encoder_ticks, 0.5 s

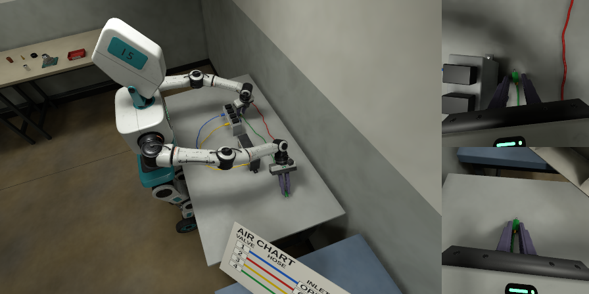R joints 77 21 -96 29 -124 87 112, 608 -472 21, -8 -62 -78, -99 12 0, 17. L joints 84 1 -101 33 -95 90 136, 601 154 29, -6 26 -96, 97 22 0, 33. Torso joints 388. Base. Camera 221 -841 1102, 12 58 -81, 94 -32 -9
2923,2284,955,2375,638,3037,3319,17,3001,2061,896,2429,971,3072,3599,33,388,0,0,2048

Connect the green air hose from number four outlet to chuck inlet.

2923,2283,956,2373,638,3036,3317,0,2984,2052,891,2409,966,3055,3597,0,388,0,0,2048
